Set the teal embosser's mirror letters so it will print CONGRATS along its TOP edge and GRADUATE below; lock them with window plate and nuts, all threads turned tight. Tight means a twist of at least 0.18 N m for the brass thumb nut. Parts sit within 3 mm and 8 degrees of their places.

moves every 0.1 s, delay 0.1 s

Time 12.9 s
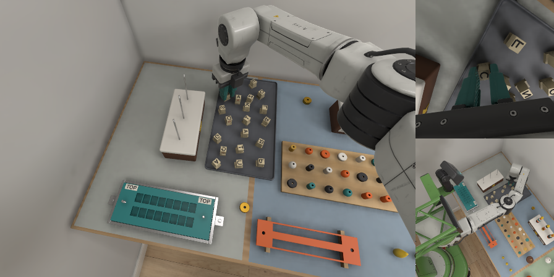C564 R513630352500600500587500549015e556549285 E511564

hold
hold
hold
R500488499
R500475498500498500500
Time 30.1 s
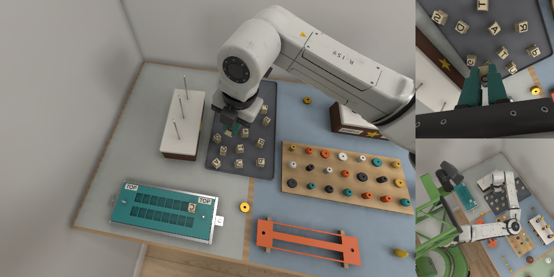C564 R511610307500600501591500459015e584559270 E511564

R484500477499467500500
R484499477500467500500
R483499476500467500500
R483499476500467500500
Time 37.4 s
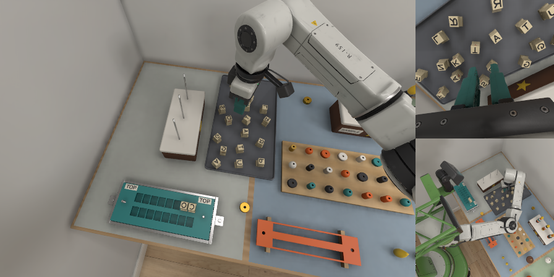C564 R524614333500600499444499417021e577563272 E511564

R525514541501500500500
R518519530
R509519516
R503516507
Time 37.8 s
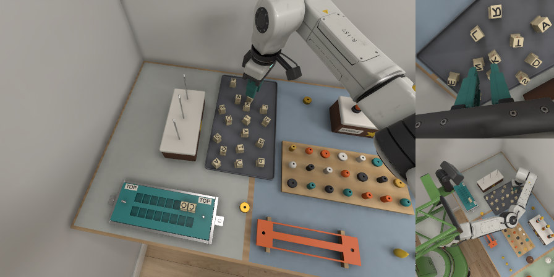C564 R533620348500600499441499419021e572560276 E511564

R501509502
R500503500
hold
hold
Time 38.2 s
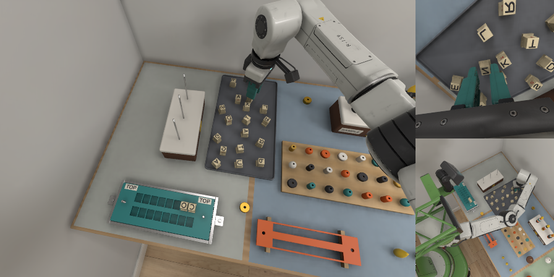C564 R533624349500600500442500419021e571560276 E511564

R500506500
R500513500
R500515499
R500511499
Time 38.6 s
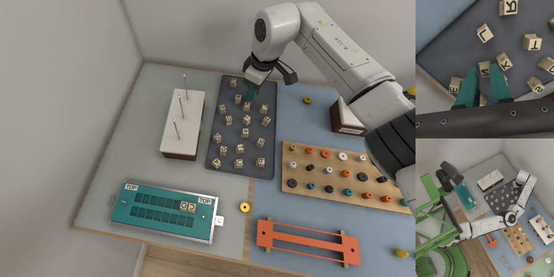C564 R533627349500600500442500418021e570562275 E511564

R500506499
hold
hold
R500499500500500500487
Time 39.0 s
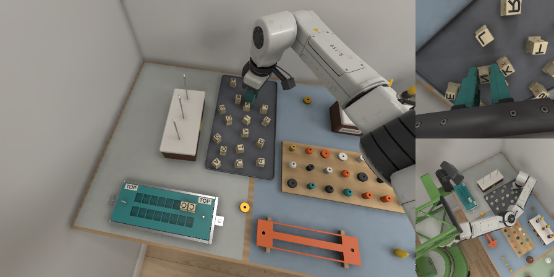C564 R533630349500600500442500418021e570563275 E511564

hold
hold
hold
hold
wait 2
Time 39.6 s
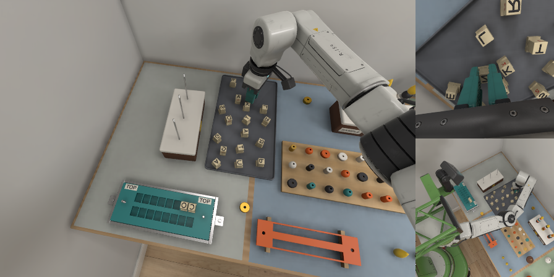C564 R533629349500600500442500418015e570563275 E511564

hold
R500488500
R499475499500498500500
R496464494500490500500
R492462487500480500500
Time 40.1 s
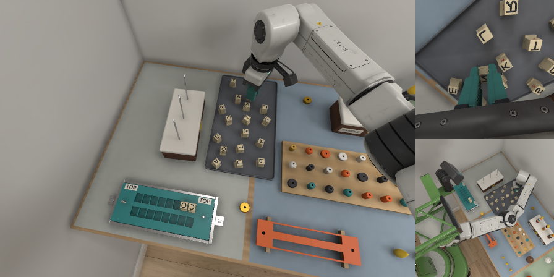C564 R533623349500600500445500417015e573560275 E511564

R485468478500472500500e513497495
R479479469499468500500
R477489467499466500500
R478494468499465500500
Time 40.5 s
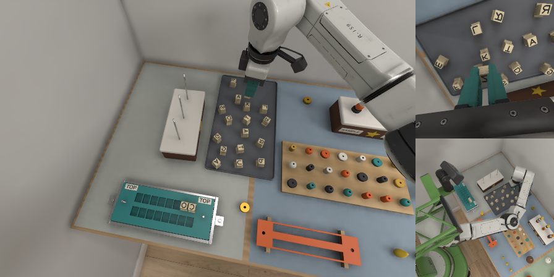C564 R526611338500600501483501401015e578559273 E511564

R479498470499465500500
R480500471500465500500
R482500472500465500500
R482500473499466500500
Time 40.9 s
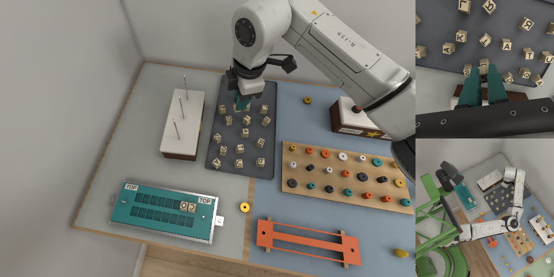C564 R517610326500600501535501406015e580560272 E511564

R482500474499466500500
R482500475500465500500
R483499475500465500500
R483499475500466500500
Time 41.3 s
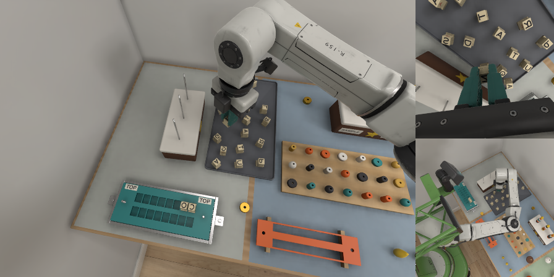C564 R510610315500600501577500436015e580559272 E511564

R482500475499466500500e496500502
R482500475499466500500
R483500475500466500500
R483499475500465500500
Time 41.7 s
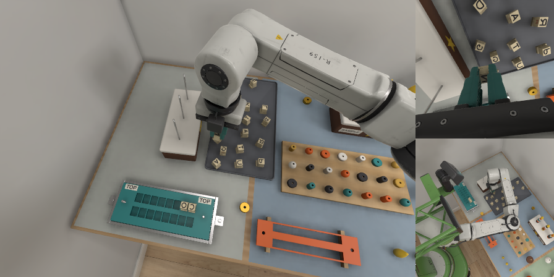C564 R502610304500600500598500481015e579558274 E511564

R483499475500465500500
R482500475499466500500
R482500474499466500500
R481499473500466500500
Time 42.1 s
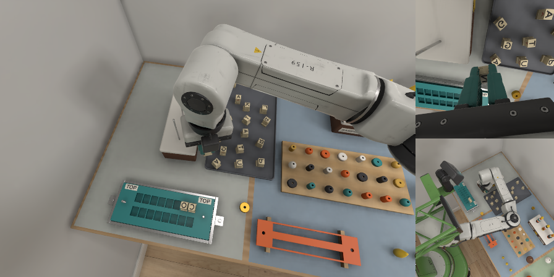C564 R495610293500600500595500532015e575555277 E511564

R481499472500466500500e488499506
R480500471500465501500e484499506
R479502469499465500500e481497508
R478503467500466500500e477496509
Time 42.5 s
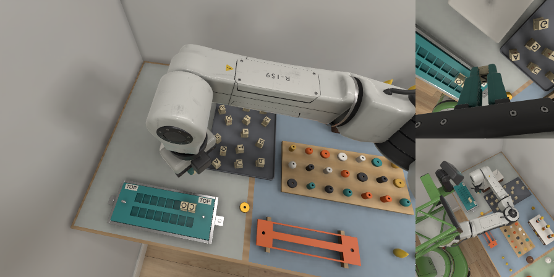C564 R486610281500600501566500575015e568554280 E511564

R477507465500468500500e474502507
R478513466500470500500e473505505
R485521476499478500500
R493527487499486500500
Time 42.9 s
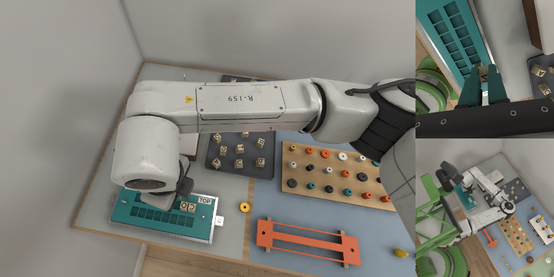C564 R477615267500600501526499597015e558555282 E511564

R499525495
R500518499
R501508500
R501502500
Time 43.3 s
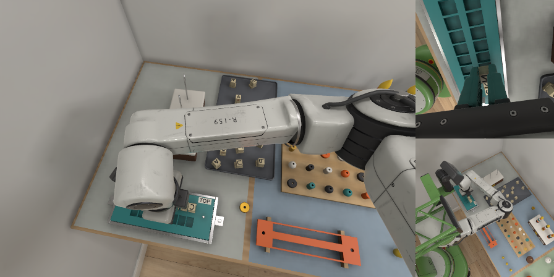C564 R476624265500600500518500598015e557559281 E511564

hold
R500500500
hold
R500501500501499501500
R500502500
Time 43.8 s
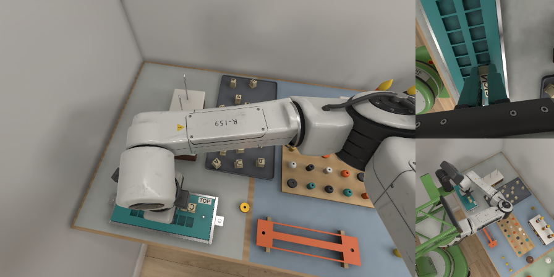C564 R476625265500600500518500598015e558559281 E511564

R500503500500500501500
R500503500
R500502500
R500502500
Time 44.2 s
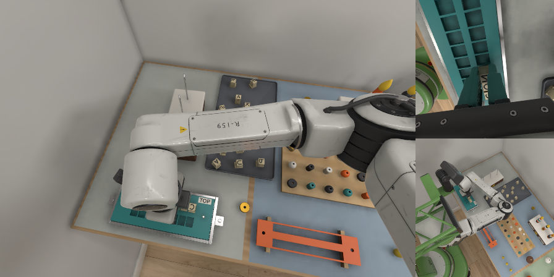C564 R477626265499600500517500598015e558559280 E511564

hold
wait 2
R500501500
R500503500500500500510
R500502500500500500509
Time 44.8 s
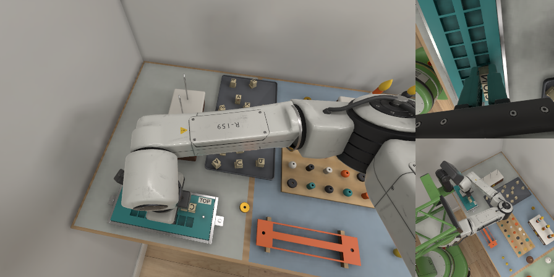C564 R476627265499600500518500598015e558560280 E511564

hold
hold
hold
R500500500
hold
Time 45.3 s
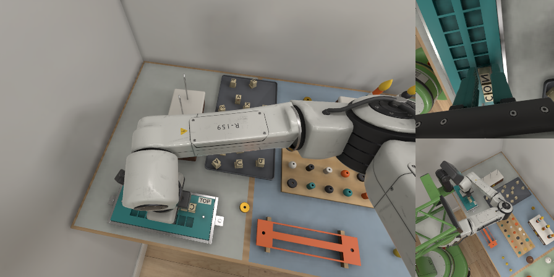C564 R476627265499600500518500598024e558560280 E511564

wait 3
R500489500
R501478501
R507473508501499501500
R515475517501499502500
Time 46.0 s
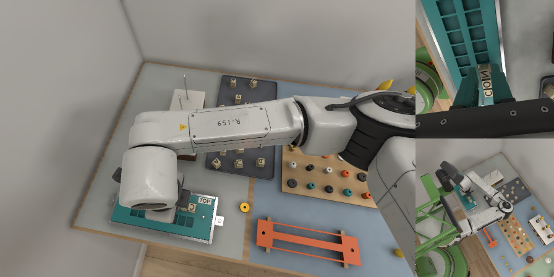C564 R477621266499600500517500599024e560556281 E511564

R525479530500499504500
R532486540500499505500e547490488
R537493546501499506500e549494482
R538498547501498506500e545495480
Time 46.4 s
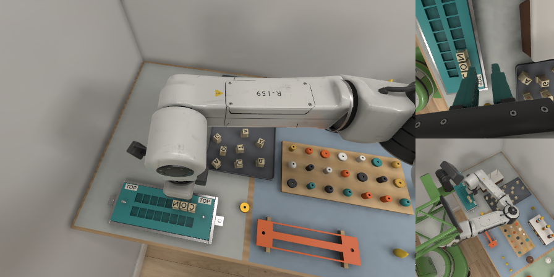C564 R488613280492600501516500599024e578551277 E511564

R537504546501498505500e538498480
R535509542501499505500
R528515533501499504500
R520519523
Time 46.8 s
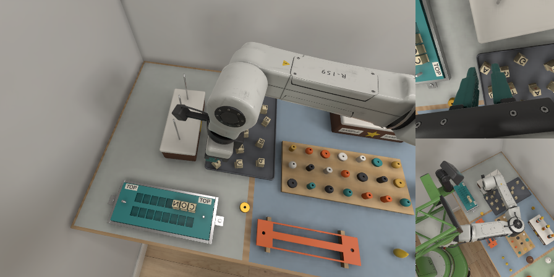C564 R504616299485599502514500599024e591551269 E511564

R510519513500499501500
R503515505
R500509501
hold
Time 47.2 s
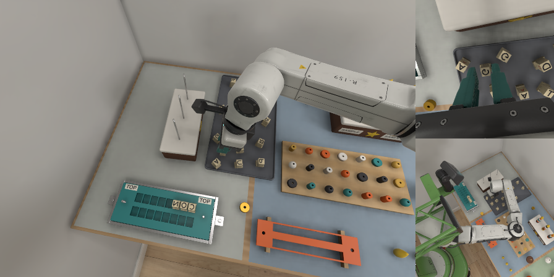C564 R507623303483599502512500599024e591554267 E511564

hold
hold
hold
R500506499
R501513499
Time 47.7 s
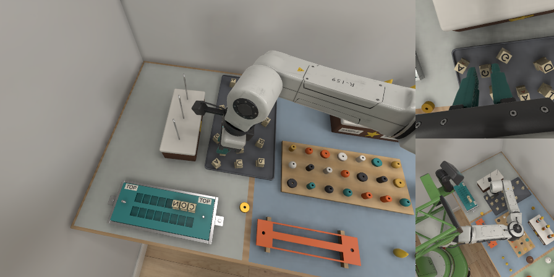C564 R507624303483599502512500599024e591555267 E511564

R501514499500499501500
R501511499
hold
R500501500
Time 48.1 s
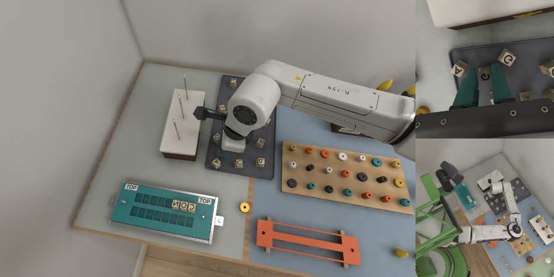C564 R508629303482598502511500599024e591557266 E511564

hold
R500500500500500500484
hold
hold
hold
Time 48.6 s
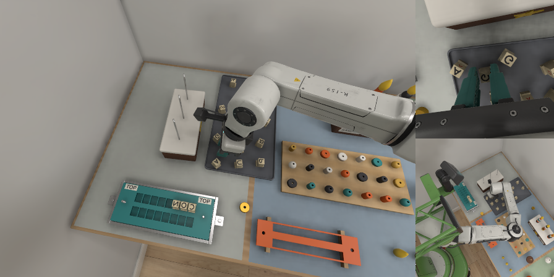C564 R508629303482598502511500599016e591557266 E511564

hold
hold
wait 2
R500488500
R499475499
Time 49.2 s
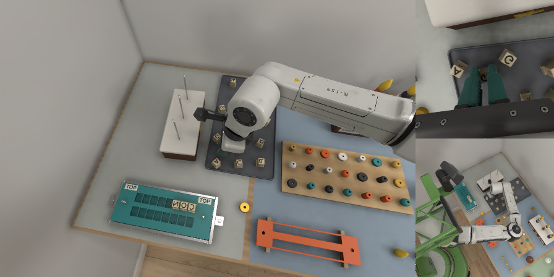C564 R508628303482598502511500599015e591557266 E511564

R496466496
R491465491500501500500e500486506
R481469481e493490509
R470477470500502500500e485495512
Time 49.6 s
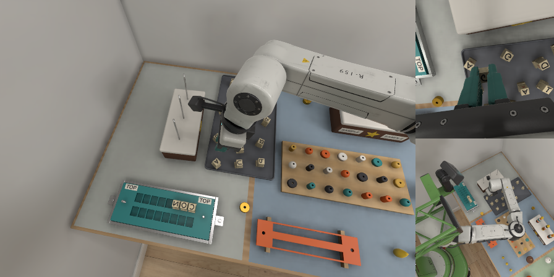C564 R503614299482598502512500599015e591551269 E511564

R461486461500502499500
R456493457500502500500
R454499455500502500500
R455503456500502500500
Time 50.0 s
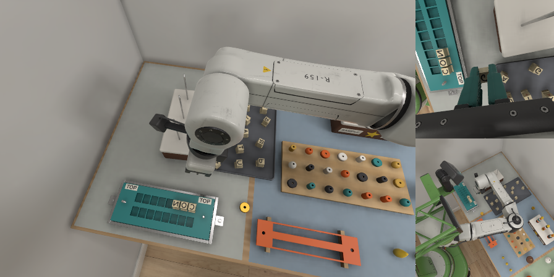C564 R485610281483598503516499599015e578551277 E511564

R460508460
R467514466499501500500
R480521477e477520499
R491526488
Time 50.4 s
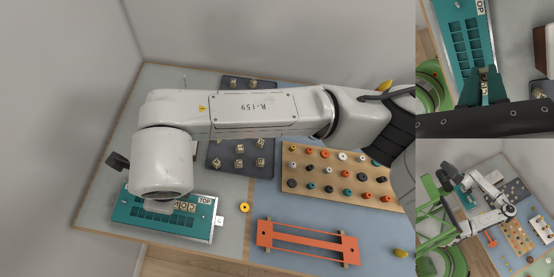C564 R472616267483599503517500599015e563558280 E511564

R498524496
R500518499
R501509500
hold
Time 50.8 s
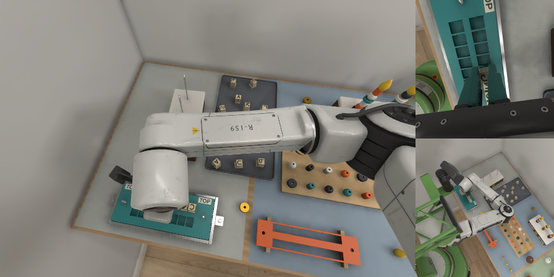C564 R471624266483598503517500599015e563562278 E511564

hold
hold
R500501500501501501500
R501502500
R501503499
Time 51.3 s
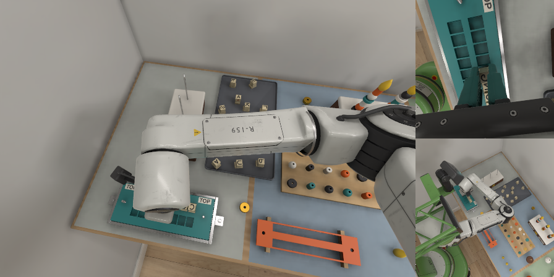C564 R471625266482598504518500598015e563562278 E511564

R500503500
R500503500
R500502500
R500501500
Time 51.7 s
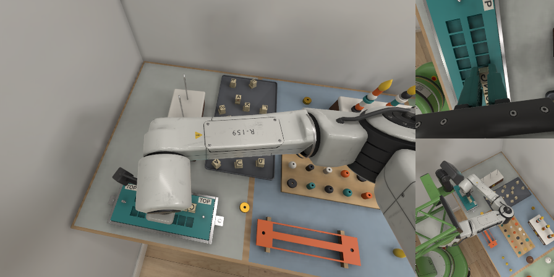C564 R471626266482598504518499598015e563563277 E511564

hold
hold
R500502500
R500503500500500500510
R500502500500500500509
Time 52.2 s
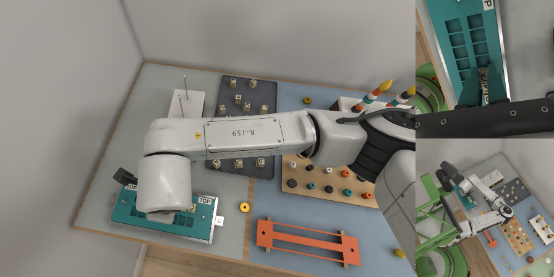C564 R471627266482598504518499598015e563563277 E511564

hold
hold
hold
hold
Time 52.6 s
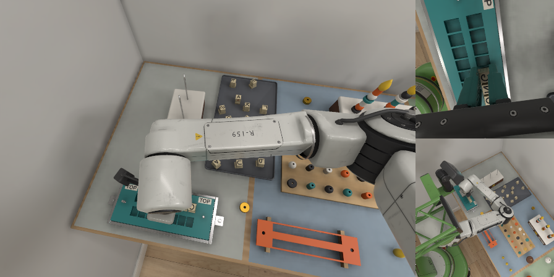C564 R471627266482598504518499598024e563563277 E511564

hold
hold
R501488500500502500500
R503476502500504499500
R514471510499511499500
